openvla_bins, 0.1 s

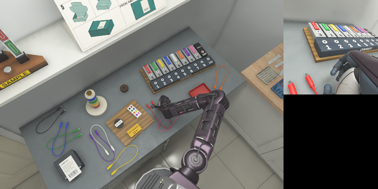R 105 53 1301, -33 28 90, 34 -85 39, 11, tips 14 23 90, 14 57 92, 5 36 62, -9 33 56, -18 33 50. Base. Camera 1261, -2 -42 -91

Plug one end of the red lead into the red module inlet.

128 128 129 128 129 129 34 128 128 128 128 128 128 128 128 128 128 128 128 128 128 128 128 128 128
